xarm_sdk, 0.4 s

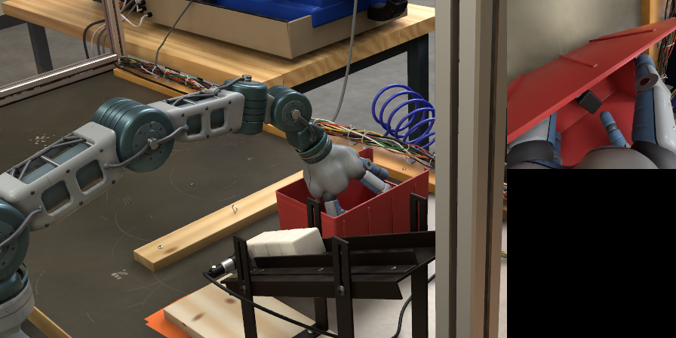R 160 820 53, 24 44 -87, 89 26 38, 52, tips 0 -35 157, 103 0 154, 0 36 157, -103 0 154. Camera 1082 -139 793, -71 55 -43, 65 76 -9
arm.set_servo_cartesian([159.7, 819.7, 52.6, 156.4, -19.1, 114.4])
arm.set_gripper_position(276)
arm.move_thumb(0.0, -35.4, 157.3)
arm.move_index(102.8, 0.0, 153.7)
arm.move_middle(0.0, 35.6, 157.4)
arm.move_ring(-102.8, 0.0, 153.7)

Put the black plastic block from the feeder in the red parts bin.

arm.set_servo_cartesian([159.6, 819.6, 75.7, 156.4, -19.1, 114.4])
arm.set_gripper_position(282)
arm.move_thumb(0.0, -35.5, 157.3)
arm.move_index(111.7, 0.0, 148.2)
arm.move_middle(0.0, 36.0, 157.4)
arm.move_ring(-111.6, 0.0, 148.2)
